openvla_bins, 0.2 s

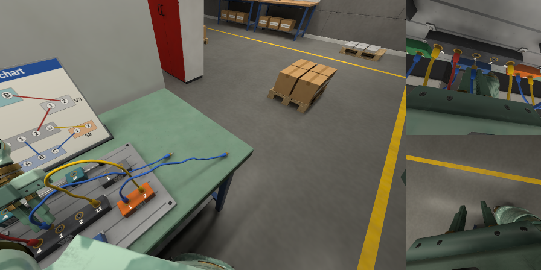R 455 149 301, 39 73 56, -38 68 -62, 34. L -388 213 354, 48 86 20, 73 -51 46, 13. Base. Head 12 47. Camera 501, 0 -68 -74

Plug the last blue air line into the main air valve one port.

128 128 128 128 128 128 78 128 129 130 128 128 128 0 128 128 128 128 128
